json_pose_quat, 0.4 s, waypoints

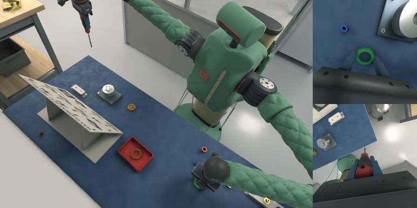R 551 -595 277, 0 0 -100, -4 -100 0, 32. L 610 325 18, 0 0 -100, -13 99 0, 53. Base. Camera 936 283 900, -43 -36 -82, -73 68 8
{"right": {"position": [0.551, -0.595, 0.277], "rotation": [0.000, 1.000, -0.020, -0.001], "gripper": 0.032}, "left": {"position": [0.610, 0.325, 0.018], "rotation": [0.000, -0.063, 0.998, -0.002], "gripper": 0.053}, "base": [0.000, 0.000, 0.000]}

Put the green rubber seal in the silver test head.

{"right": {"rotation": [-0.001, 1.000, -0.022, 0.002], "gripper": 0.000}, "left": {"position": [0.611, 0.306, 0.057], "rotation": [0.001, -0.064, 0.998, 0.000], "gripper": 0.043}}
